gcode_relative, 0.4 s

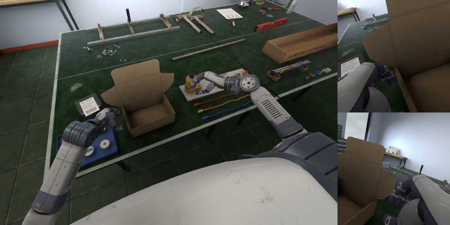R 497 -321 960, 29 56 -78, 85 22 47, 25, tips 15 26 124, 21 67 126, 4 67 125, -12 68 122, -27 70 109. L 512 65 877, 8 -43 -90, -100 -4 -7, 61, tips 15 -10 125, 24 -86 125, 6 -86 125, -10 -40 67, -21 -39 60. Base. Camera 117 -27 1425, 53 -22 -82, -38 -93 0

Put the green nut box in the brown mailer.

T1 G91 G1 X0.0 Y0.0 Z0.0 A0.0 B0.0 C0.0 S25.5
T2 G91 G1 X31.3 Y78.0 Z-29.0 A-1.4 B2.6 C2.2 S56.9
T2 M100 (thumb) 0.0 1.9 0.0
T2 M100 (index) 0.0 2.8 0.0
T2 M100 (middle) -0.1 3.0 0.0
T2 M100 (ring) 0.0 -0.3 -1.0
T2 M100 (little) -0.2 0.2 0.9
